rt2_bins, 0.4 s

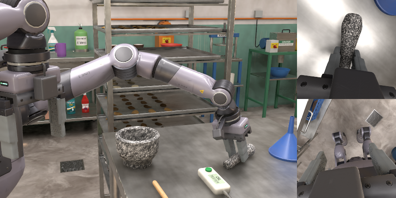R 340 25 221, 0 0 -100, 0 -100 0, 94. L 563 568 22, 22 26 -94, 96 -25 15, 28. Camera 765 -331 436, -48 84 -26, 87 49 0

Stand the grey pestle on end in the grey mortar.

0 128 128 128 128 128 128 0 121 128 155 130 129 128 251
